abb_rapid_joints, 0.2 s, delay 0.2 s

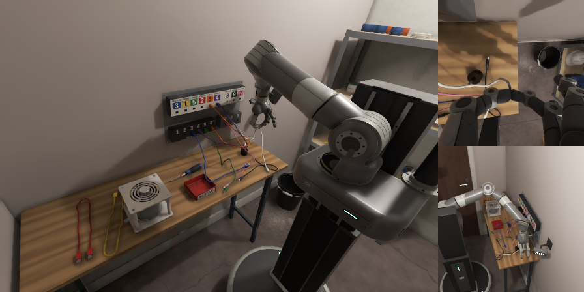R joints 82 69 -54 80 -109 -65 -122, -237 -586 976, -13 2 -99, -99 8 13, 0, tips 0 -11 160, 30 94 176, 0 7 162, -30 94 176. Torso joints 919. Base. Camera 655 163 1562, -52 -66 -55, -81 58 7
MoveAbsJ [82.3,68.7,-53.6,80.2,-109.0,-65.1,-122.1], vmax, fine, tool0;
g_MoveTo 0.0;
Set_thumb [0.0,-11.5,159.7];
Set_index [30.3,94.0,176.0];
Set_middle [0.0,7.1,162.2];
Set_ring [-30.3,94.2,175.9];
Set_torso [918.5];
Set_base [0.0,0.0,0.0];

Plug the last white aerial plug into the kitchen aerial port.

MoveAbsJ [83.2,73.3,-51.4,79.3,-107.2,-60.1,-125.1], vmax, fine, tool0;
Set_thumb [0.0,10.2,142.6];
Set_index [30.3,94.1,175.9];
Set_middle [0.0,-26.5,134.1];
Set_ring [-30.3,95.0,175.6];
